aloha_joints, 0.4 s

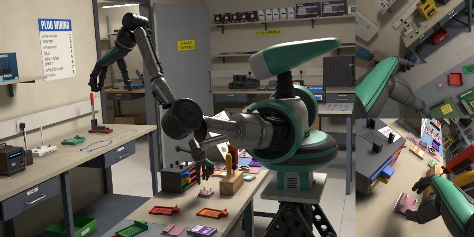R joints 52 52 -69 87 36 -100 130, 478 -391 84, 7 -1 -100, -10 -100 0, 50, tips 16 19 125, 23 84 126, 6 84 125, -10 40 64, -21 39 58. L joints 105 48 -45 78 69 -113 19, 482 330 625, 0 -1 -100, -100 1 0, 96, tips 15 12 123, 21 -106 124, 4 -106 125, -13 -107 122, -28 -104 102. Torso joints 405. Base. Camera -269 1522 763, 40 -90 -18, -92 -40 -6
[1.841, 0.835, -0.786, 1.355, 1.198, -1.973, 0.339, 1.00, 0.015, 0.012, 0.123, 0.021, -0.106, 0.124, 0.004, -0.106, 0.125, -0.013, -0.107, 0.122, -0.028, -0.104, 0.102, 0.904, 0.904, -1.196, 1.515, 0.635, -1.742, 2.269, 0.52, 0.016, 0.019, 0.125, 0.023, 0.084, 0.126, 0.006, 0.084, 0.125, -0.010, 0.040, 0.064, -0.021, 0.039, 0.058, 0.405, 0.000, 0.000, 0.000]

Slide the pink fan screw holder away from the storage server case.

[1.837, 0.838, -0.786, 1.360, 1.199, -1.971, 0.340, 1.00, 0.015, 0.012, 0.123, 0.021, -0.106, 0.124, 0.004, -0.106, 0.125, -0.013, -0.107, 0.122, -0.028, -0.104, 0.102, 0.890, 0.949, -1.225, 1.550, 0.678, -1.751, 2.262, 0.77, 0.015, 0.002, 0.124, 0.024, 0.092, 0.125, 0.006, 0.091, 0.125, -0.010, 0.040, 0.066, -0.021, 0.039, 0.059, 0.407, 0.000, 0.000, 0.000]
